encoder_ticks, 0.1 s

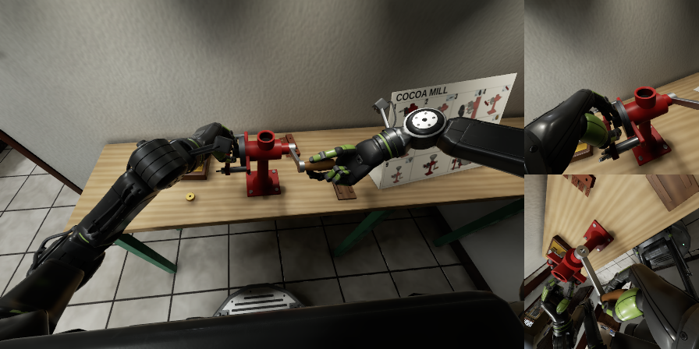R joints 92 74 -107 113 145 -53 94, 377 -149 220, -10 99 9, 3 9 -100, 15, tips 17 32 124, 23 61 125, 6 63 126, -10 43 56, -22 42 51. L joints 36 28 -42 132 20 -84 65, 455 37 192, 22 -42 -88, -97 1 -25, 20, tips 15 -29 124, 24 -65 125, 6 -64 125, -10 -40 66, -21 -39 60. Torso joints 426. Base. Head -5 54. Camera 96 -8 585, 58 -5 -81, -9 -100 0
3093,2888,830,3335,3696,1450,3114,15,17,32,124,23,61,125,6,63,126,-10,43,56,-22,42,51,2459,2368,1571,3545,2276,1095,2792,20,15,-29,124,24,-65,125,6,-64,125,-10,-40,66,-21,-39,60,426,0,0,2048,1990,2662

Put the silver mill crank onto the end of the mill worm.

3057,2889,813,3343,3688,1473,3093,0,16,34,123,22,57,124,6,60,125,-10,42,57,-22,42,52,2459,2368,1571,3546,2276,1094,2792,21,15,-29,124,24,-65,125,6,-64,125,-10,-40,66,-21,-39,60,425,0,0,2048,1989,2662
